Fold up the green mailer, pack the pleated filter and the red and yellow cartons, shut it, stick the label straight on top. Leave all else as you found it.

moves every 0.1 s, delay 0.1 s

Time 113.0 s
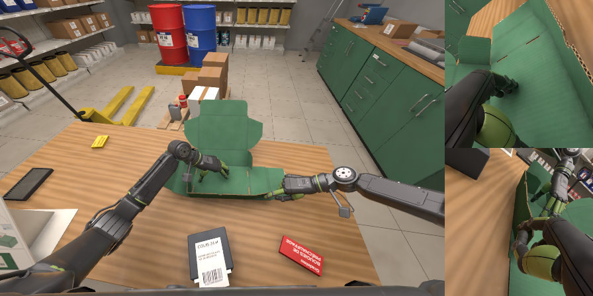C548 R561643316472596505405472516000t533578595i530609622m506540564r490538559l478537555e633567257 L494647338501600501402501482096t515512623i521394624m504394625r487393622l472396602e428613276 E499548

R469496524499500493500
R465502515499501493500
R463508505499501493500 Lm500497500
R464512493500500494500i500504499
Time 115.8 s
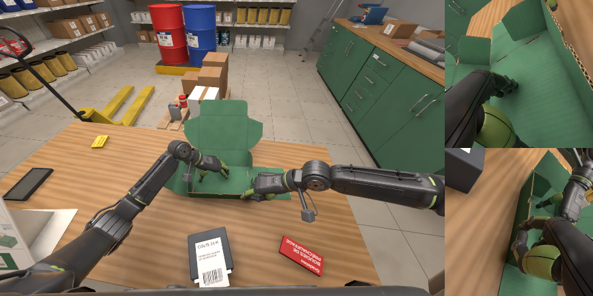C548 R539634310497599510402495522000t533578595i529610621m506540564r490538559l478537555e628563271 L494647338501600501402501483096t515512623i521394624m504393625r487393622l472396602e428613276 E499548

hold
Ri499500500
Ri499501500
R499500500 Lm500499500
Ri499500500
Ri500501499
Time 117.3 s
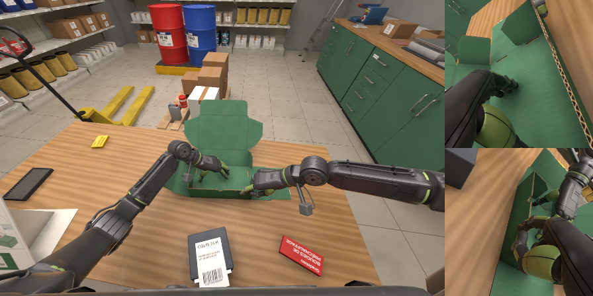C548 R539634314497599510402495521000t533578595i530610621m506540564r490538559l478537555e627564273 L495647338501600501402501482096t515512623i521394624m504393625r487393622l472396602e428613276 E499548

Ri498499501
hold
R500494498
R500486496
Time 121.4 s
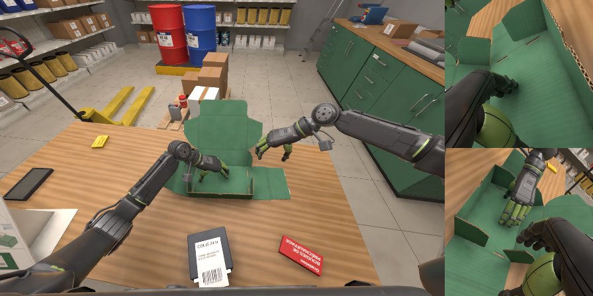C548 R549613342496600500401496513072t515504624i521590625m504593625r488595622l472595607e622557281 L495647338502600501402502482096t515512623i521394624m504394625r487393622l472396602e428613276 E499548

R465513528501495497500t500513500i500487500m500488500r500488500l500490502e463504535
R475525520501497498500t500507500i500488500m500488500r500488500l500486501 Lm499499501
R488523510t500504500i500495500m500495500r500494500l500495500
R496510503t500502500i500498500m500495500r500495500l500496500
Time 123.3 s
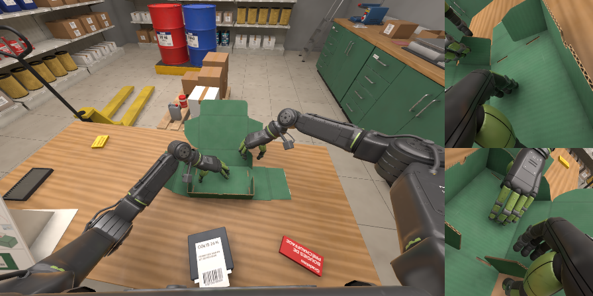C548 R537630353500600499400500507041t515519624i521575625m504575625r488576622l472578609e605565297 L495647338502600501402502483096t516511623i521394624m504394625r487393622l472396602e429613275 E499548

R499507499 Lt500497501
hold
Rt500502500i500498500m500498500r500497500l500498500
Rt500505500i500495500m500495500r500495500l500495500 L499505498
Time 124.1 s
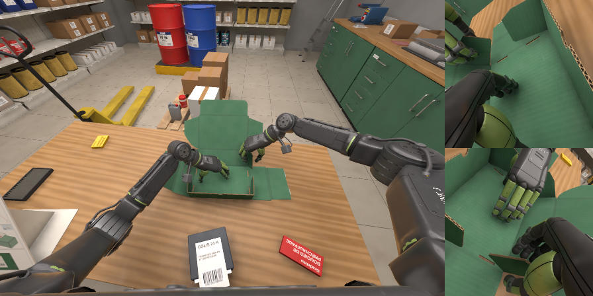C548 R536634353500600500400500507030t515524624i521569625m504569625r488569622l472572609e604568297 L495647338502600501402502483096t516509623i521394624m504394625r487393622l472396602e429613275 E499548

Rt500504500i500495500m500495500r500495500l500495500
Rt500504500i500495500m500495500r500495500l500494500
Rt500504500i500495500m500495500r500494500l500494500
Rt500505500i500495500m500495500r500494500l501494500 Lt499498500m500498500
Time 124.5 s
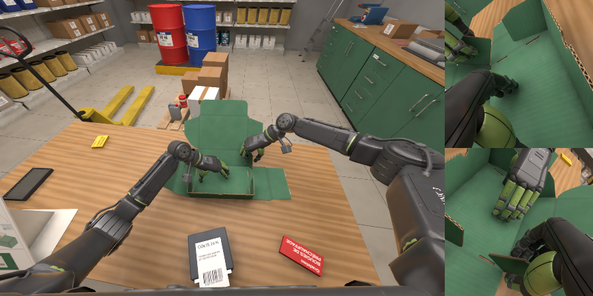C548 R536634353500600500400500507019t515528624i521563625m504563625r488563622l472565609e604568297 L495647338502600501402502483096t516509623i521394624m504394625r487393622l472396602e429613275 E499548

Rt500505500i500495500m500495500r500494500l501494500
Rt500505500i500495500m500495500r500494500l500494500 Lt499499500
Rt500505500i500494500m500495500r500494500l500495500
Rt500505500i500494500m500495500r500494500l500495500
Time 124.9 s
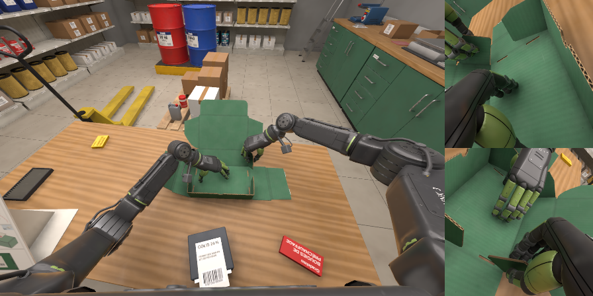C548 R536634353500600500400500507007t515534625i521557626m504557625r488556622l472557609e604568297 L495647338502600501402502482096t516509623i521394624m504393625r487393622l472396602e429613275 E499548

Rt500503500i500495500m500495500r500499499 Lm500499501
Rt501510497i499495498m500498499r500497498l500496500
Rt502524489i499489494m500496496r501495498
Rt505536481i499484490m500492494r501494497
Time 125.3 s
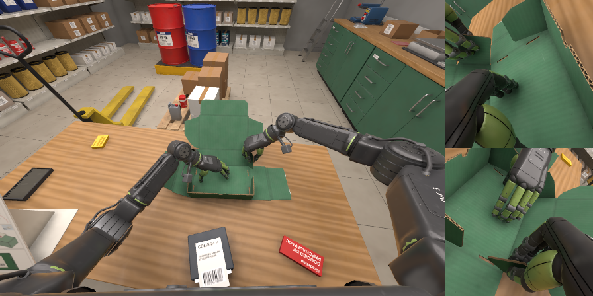C548 R536634353500600500400500507000t515537624i521551625m504553625r487554622l472552610e604568297 L495647338502600501402502482096t516509623i521394624m504393625r487393622l472396602e429613275 E499548

Rt505534481i499482490m500491494r501493497
R501499499500500500500i499480490m501489495r501493497l501498499
Rt505532483 Lm499501500
hold
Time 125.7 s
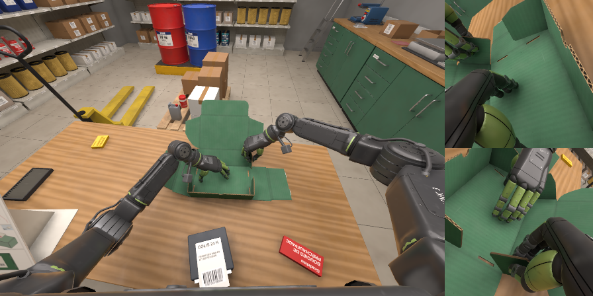C548 R536634353500600500400500506000t515541623i520552625m505553625r487554622l472551609e604568297 L495647338502600501402502483096t515508623i521394624m504392625r487393622l472396602e429613275 E499548

Rt504532483 Lt501499500m499502501
hold
Lm499503501
Lm499503501
hold
Lt502499501m499504502
hold
Lm500504502
Lm500504501
R499500496504503500500 Lm500505501
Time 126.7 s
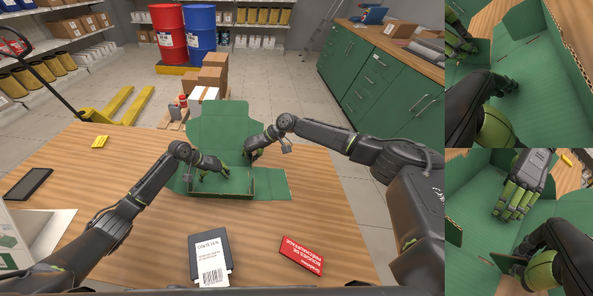C548 R536634353500600500400500506000t516540623i520552625m506553625r487554622l472550609e604568297 L495647338502600501401502483096t515508623i521394624m504392625r487393622l472396602e429613275 E499548

R497502491510506500500e516494490 Lt502500500
R495503486513508500500e519493487
R494504485514508500500e518492487 Lt502499500
R494505485514507501500
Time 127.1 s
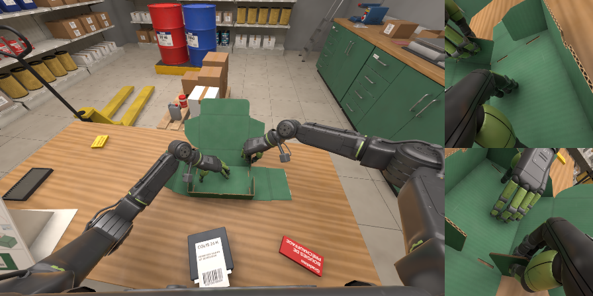C548 R535634351501599512401499513000t516540623i520552625m506553625r487554622l472550609e609566293 L495647338502600501401502483096t515509623i521394624m504393625r487393622l472396602e429613276 E499548

R495507485514506501500 Lm499505502
R495508484514505501500t503531483l502500500 Lt502498501
R495510483514504502500 Lm499506502
R496510484514503502500l503499499
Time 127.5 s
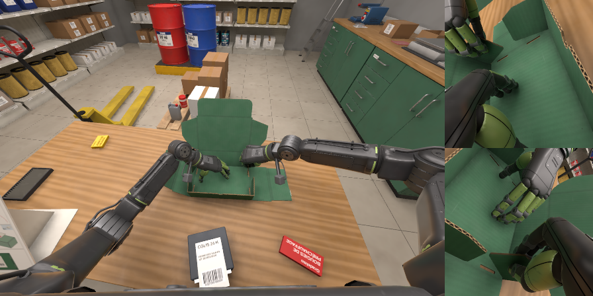C548 R533636347502594534402495521000t516540623i520552625m506553625r487553622l472550609e615565289 L495647338502600501401502483096t516509623i521394624m504393625r487393622l472396602e429613276 E499548

R496511484513502501500 Lt501499500
R497512487508502501500 Lm499506501
R498511491503501502500i499479489l504501500
R499510494499501501500 Lt500499500
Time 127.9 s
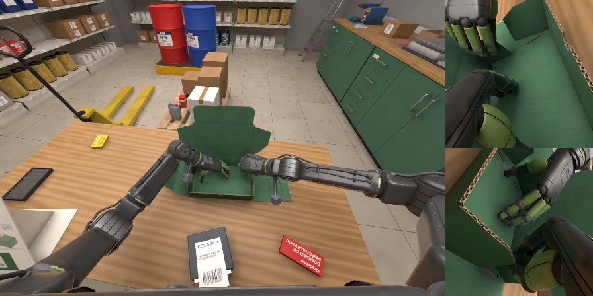C548 R532639343503585553403490522000t515540623i520552625m506552625r487552621l471550608e618576281 L495647338502600501401502483096t516509623i521394624m504393625r487393622l472396602e429613276 E499548

hold
hold
Lt500498501
Rt504531484m499491495r501497499l500499499
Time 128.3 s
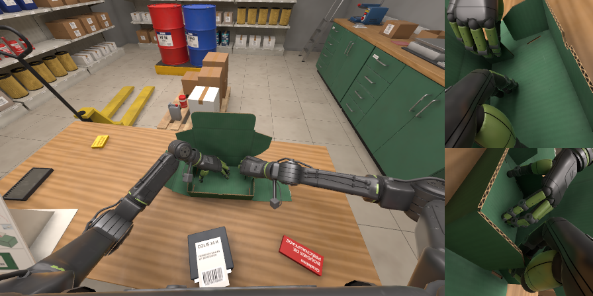C548 R532640342503585553403489522000t515540623i520552625m506552624r488551621l474552609e618578280 L495647338502600501401502483096t516509623i521394624m504393625r487393622l472396602e429613276 E499548

Lm498506502
L495498497t499484502i500509501m499512500r500510500l501507504
L490480492i500512501m500513500r500512500l501509505
Rm501492496l500499500 L486461488t499487501i500514501m501511500r500511500l501509504
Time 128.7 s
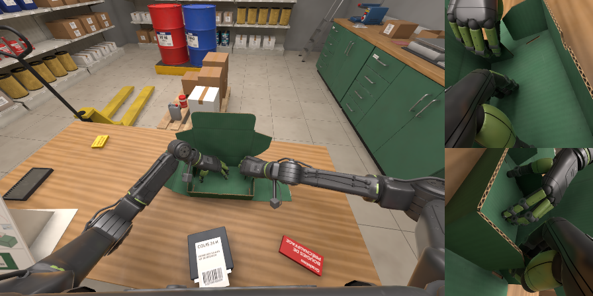C548 R532640342503585553403489522000t515540623i520552625m503552624r488552621l473553608e618578280 L494647338501600501401501483093t516505624i521397625m503396626r487395622l472397603e428613276 E499548

L486451486t500494499i500512500m501512500r500511500l500510504
L484453486t500500499i500505500m500505500r500511500l500505502
L479457488499501499500t500499500i500504500m500505500r500504500l499504501
L471462491499502498500t500497500r500504500
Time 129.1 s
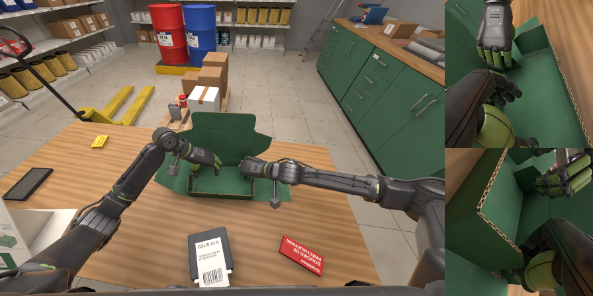C548 R532640342503585553403489523000t515541623i520552625m503552624r488552621l473553609e618578279 L487626332500600501402501483065t515492624i521413625m504412625r487413622l473411609e422610277 E499548

L461471495500502497500t501481499i500509500m500505500r500502500
L455479499500503496500t500498500i500501500m500501500e475491490
L452484500500503495500t500504500i501500500m500502500e477492488
L452487501500503495500i500497500
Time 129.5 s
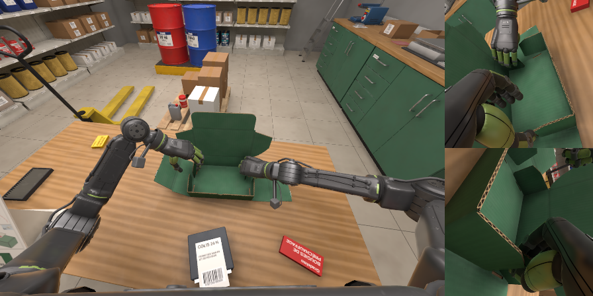C548 R532640342503585553403489523000t515541623i520552625m503552624r488552621l473553609e618578279 L473616330505600501401505486049t516481624i521418626m504415625r487415622l472413610e411605275 E499548

Rt504530484l499498500 L451488502500503495500
L451490504501503494500
L452498507501502492500
Ri499478488l500497499 L453508510501501490500
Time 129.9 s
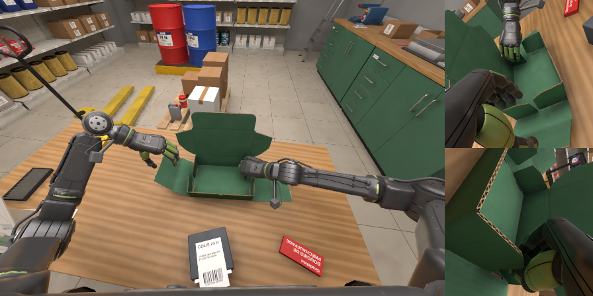C548 R532641342503585553403489523000t515540623i520552625m503552624r488552621l472552609e618578279 L450611332515599502402515491060t515490625i521415626m504416625r487415622l472413610e401601269 E499548

L456518513501501488500
L461526512501501486500
L466532508501500485500
L478535503501500485500
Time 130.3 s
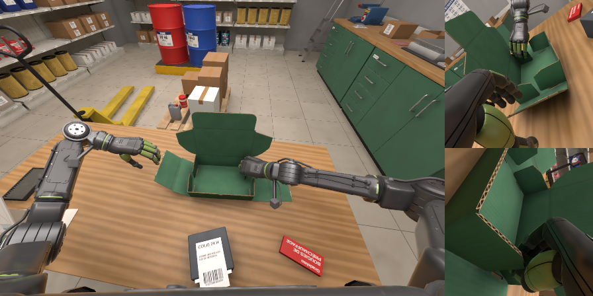C548 R532641342503585553403489523000t515540623i520552625m503552624r488551621l472551609e618578279 L434618337532595503406532492060t515490625i521415626m504416625r487415622l472413610e399600266 E499548

L501534499501500486500
L521528498501500488500
L531513497501500492500
Ri499477488r500498499l501499500 L534500497501500496500
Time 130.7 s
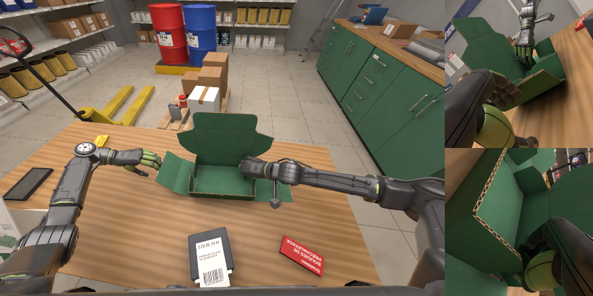C548 R532641342503585553403489523000t515541623i520553625m503551624r488551621l472551608e618578279 L432632337552585504415552493059t515490625i521415626m504416625r487415622l472413610e404605266 E499548

L536494497500500498500m500499500
L537490497
L538488497
R500502498498500501500 L536488497500500502500
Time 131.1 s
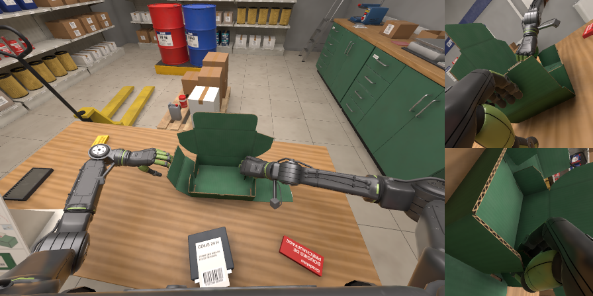C548 R532641342503585553403489523000t515541623i520553625m503552624r488551621l472550609e618578279 L449629336557582505418557493060t515491625i521415626m504416625r487415622l472413610e408610263 E499548

R499501499496500501500i499476487r499500500 L536493496500500504500
R497499499495499501500t502530485m501496498r500498499 L537498497500500504500m500494501
R494498498494498501500 L537504497499500503500m499490502
R495500498494498501500t503534482i499479490m501496498 L532506498499501503500m499489502
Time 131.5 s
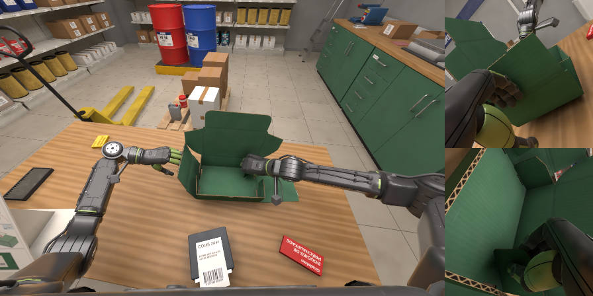C548 R534640343504587550404490525000t517540623i520553625m504548622r488549620l474549608e619576281 L460627336554584505416554493056t515491625i521417626m504423624r487415622l472413610e412613262 E499548

R495501498 L524505498500501505500m499493500
L516503498500500506500
Ri498478489l495503502 L511503498m500494499
L507502499
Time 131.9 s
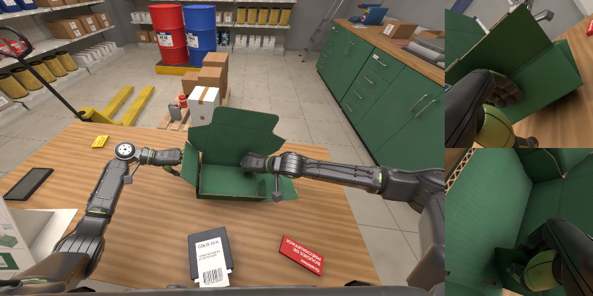C548 R533638344503588547404490525000t518540623i521554626m504548622r488548619l476547607e618573282 L469629335550586505414550492059t515491625i521415626m504418626r487415622l472413610e415615263 E499548

Lm500491500
Rt502534481l493503501 Lm500490500
L503500499m500489500
L496498499500501499500m500488500
L488495500500501497500
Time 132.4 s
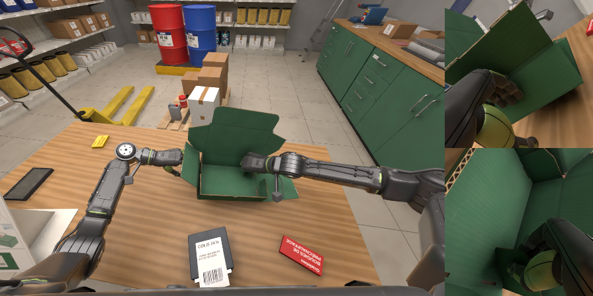C548 R533638344503588547404490524000t518540623i520554626m504548623r488548619l477548608e618573282 L470629335550586505414550492059t515491625i521415626m504418625r487415622l472413610e416615262 E499548

L481494501
R496503497 L477494501500500499500
R498501499496499501500 L474497501500500498500
R501498501494500501500t503532482m500494496l497500500 L473500501501500498500m500498501
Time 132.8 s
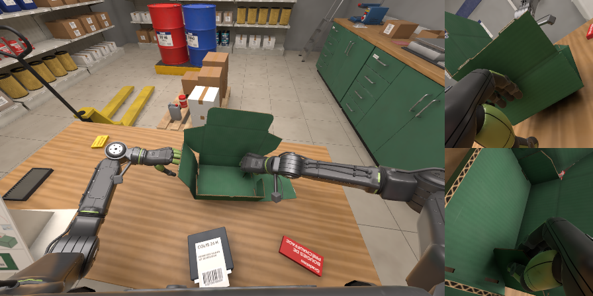C548 R532639343502589546403490524000t518541623i520554626m504549623r488548619l473550609e617573282 L461627335554584505416554492063t515491625i521415626m504410625r487415622l472413610e413614262 E499548

R502495503494500500500m500492496l502499500 L472502501501500498500m500500501
R503496503496500500500t503531483m501490495r500498499 L474503500500501498500m500502501
R502497501 L476504500m500504500
L482504501m500504500
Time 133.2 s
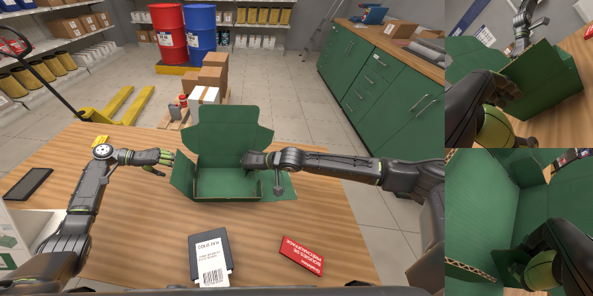C548 R533638344502592539403491524000t517542623i521554626m504551624r488549620l473550609e617569285 L450629336557582505418557493063t515491625i521415626m504410626r487415622l472413610e409612262 E499548

Rm500490494r501496499l500499500 L491502500m500504499
L497500499m500503500
Lm500502500
Rm502490494r501495498 Lm500501500
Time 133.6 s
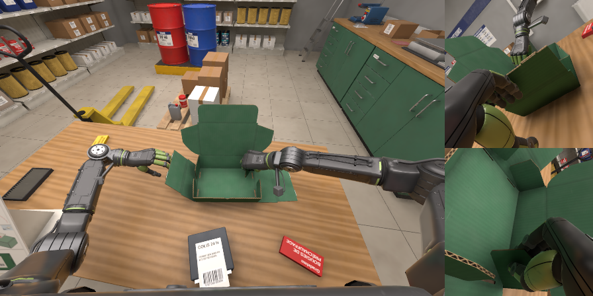C548 R533638344502592539403492524000t517542623i521554626m503551624r488549621l473549609e617568285 L446630336556582505418557493061t515491625i521415626m504414625r487415622l472413610e408610262 E499548

hold
hold
L500499498
R500498498
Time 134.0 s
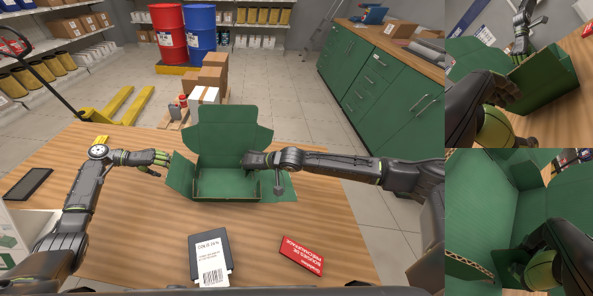C548 R533638344502592539403492524000t518542623i521554626m506551624r488548621l473549609e617568285 L446630336556583505418556493060t515491625i521415626m504416626r487415622l472413610e408610262 E499548

hold
hold
hold
R500501496504500500500
R499503493508500500500t502530484m499489493r501495497
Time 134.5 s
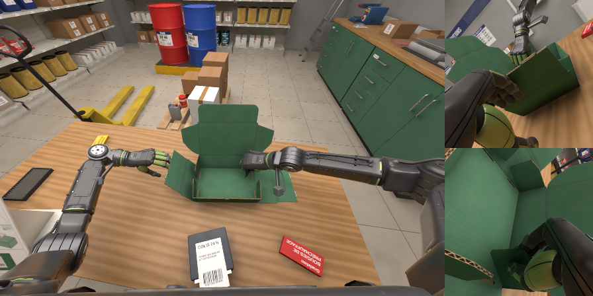C548 R533637344502592539403492524000t518542623i521554626m506551624r488548621l473549609e617568285 L446630336556583505418556493060t515491625i521415626m504416626r487415622l472413610e408610262 E499548

R499503492510500501500
R499503493510500501500
R500502495507500500500
hold
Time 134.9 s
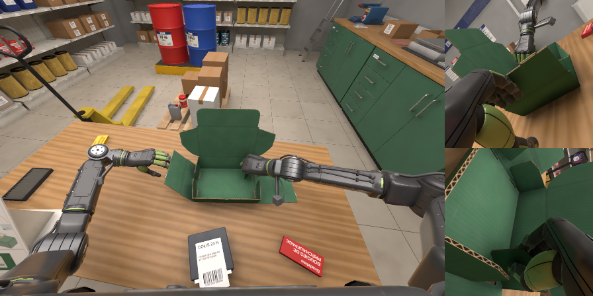C548 R533639342502586551403489523000t518541623i521554626m502550623r488548620l473549609e619576279 L446630336556583505418556493060t515491625i521415626m504416626r487415622l472413610e408610262 E499548

hold
L500499499
hold
L506497495500499500500
